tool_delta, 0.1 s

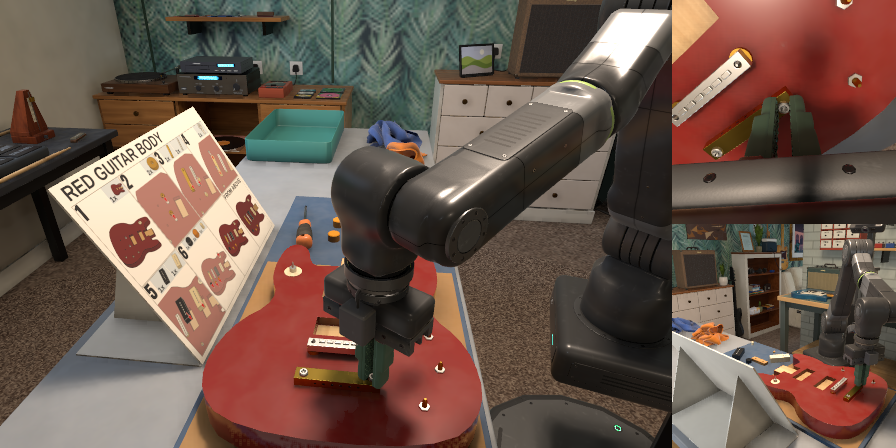R 43 388 373, 0 100 0, 77 0 -64, 10. Camera 471, 0 47 88, 100 0 0

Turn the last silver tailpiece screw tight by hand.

R500500500500500500515
